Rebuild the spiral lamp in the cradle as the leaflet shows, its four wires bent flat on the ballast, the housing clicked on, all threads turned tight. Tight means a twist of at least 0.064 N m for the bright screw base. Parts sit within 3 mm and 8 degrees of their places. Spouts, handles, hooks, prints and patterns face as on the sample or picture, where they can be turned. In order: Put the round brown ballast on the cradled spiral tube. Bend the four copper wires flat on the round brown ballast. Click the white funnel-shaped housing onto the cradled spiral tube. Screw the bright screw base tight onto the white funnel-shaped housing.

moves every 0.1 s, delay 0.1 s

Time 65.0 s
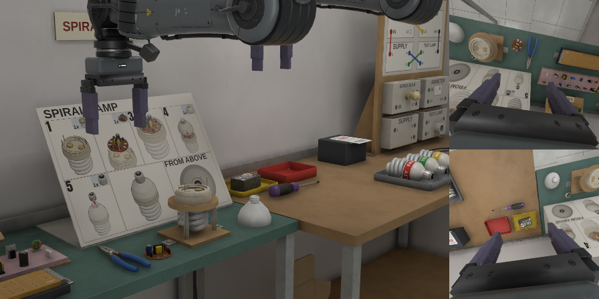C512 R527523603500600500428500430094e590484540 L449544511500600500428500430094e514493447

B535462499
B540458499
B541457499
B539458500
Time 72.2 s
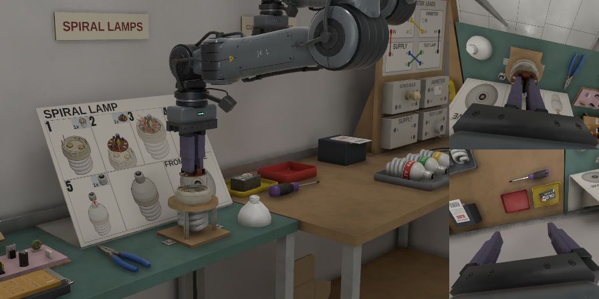C512 R531523650500600500428500431094e593484588 L482570533500600500428500430014e544502468

L500501500
hold
hold
hold
L500504500498500498500
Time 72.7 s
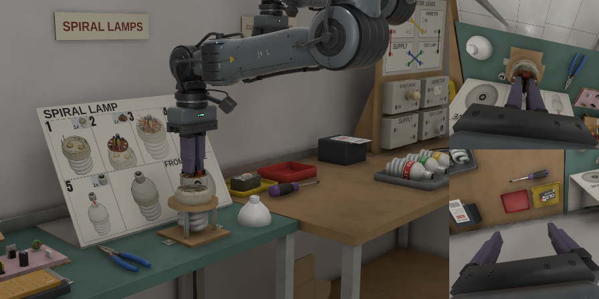C512 R531523650500600500428500431094e593484588 L482570533500600500429500430014e545502468

L500508499497501497500
L499511500496501496500
L500512500495500496500
L500511500497499497500
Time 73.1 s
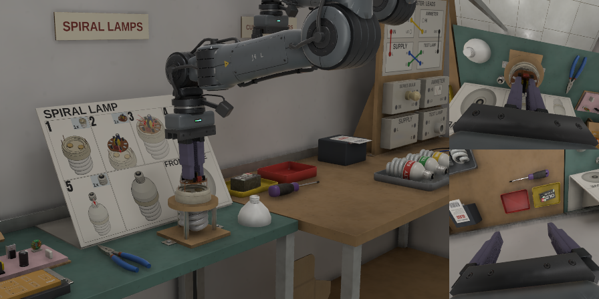C512 R531523650500600500428500431094e593484588 L482574533505600495428500431014e542502471

L500508500498500498500
L500505500
L498502501500500500500
L499502501
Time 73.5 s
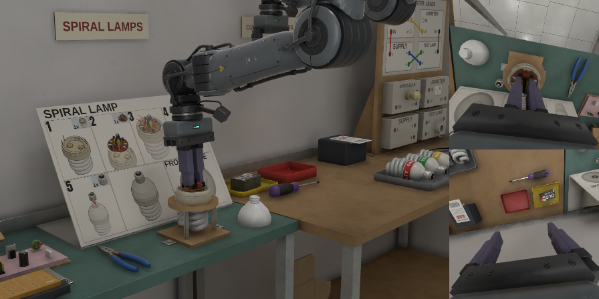C512 R531523650500600500428500431094e593484588 L482577533507599492428500430014e539502474

L499501501501500501500
L500501501503500503500
L500502500505500504500
L501502499504500504500
